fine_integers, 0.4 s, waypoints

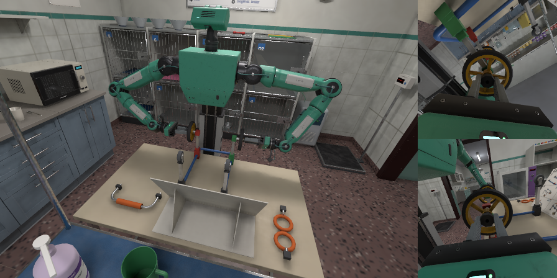R 236 -87 184, -1 100 1, 100 1 0, 29. L 233 278 185, 2 -100 -1, 71 0 71, 29. Base. Camera 1204 249 761, -84 -17 -52, -23 97 5
23592,-8714,18355,-11951,-12066,-12096,2867,23271,27772,18536,14863,6314,-5965,2868,0,0,0

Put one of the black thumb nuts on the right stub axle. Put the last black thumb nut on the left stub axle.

23590,-8289,18320,-12365,-11370,-11371,11,23290,27359,18571,14969,5952,-5622,7,2,-29,0
